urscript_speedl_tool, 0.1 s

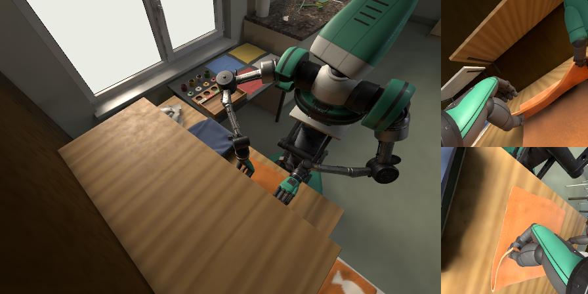R 36 911 459, -45 75 -49, 77 60 21, 0, tips 15 41 125, 22 49 125, 5 51 125, -12 47 122, -28 49 110. L 192 888 321, -51 67 -54, 45 74 50, 42, tips 15 -18 124, 21 -75 125, 4 -76 125, -12 -76 121, -27 -78 109. Base. Camera 949, -5 81 58, 100 6 0

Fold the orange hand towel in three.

speedl(in_tool([0.000, 0.000, 0.000, 0.00, 0.00, 0.00]), a=5) # right
rq_move(255) # right
set_thumb([0.000, 0.000, 0.000]) # right
set_index([0.000, 0.000, 0.000]) # right
set_middle([0.000, 0.000, 0.000]) # right
set_ring([0.000, 0.000, 0.000]) # right
set_little([0.000, 0.000, 0.000]) # right
speedl(in_tool([0.000, 0.041, -0.027, 0.00, 0.00, 0.00]), a=5) # left
rq_move(144) # left
set_thumb([0.000, 0.000, 0.000]) # left
set_index([0.000, 0.000, 0.000]) # left
set_middle([0.000, 0.000, 0.000]) # left
set_ring([0.000, 0.000, 0.000]) # left
set_little([0.000, 0.000, 0.000]) # left
set_base([0.000, 0.000, 0.00])
